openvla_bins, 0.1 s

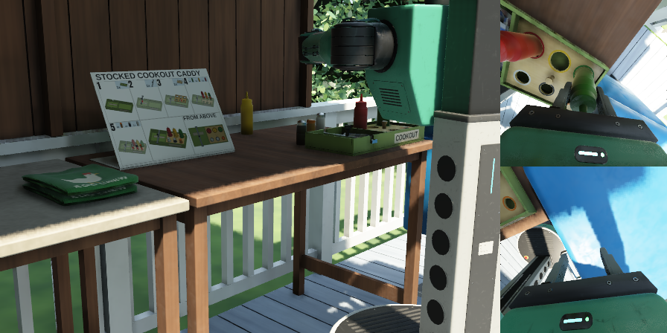R 832 -320 2002, 1 98 21, 84 -12 53, 63. L 500 -245 2089, 0 98 21, 43 -19 88, 47. Base. Camera 1142, 0 -98 -21

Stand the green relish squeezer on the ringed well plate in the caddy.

128 128 128 128 128 128 147 128 133 129 128 128 128 96 128 128 128
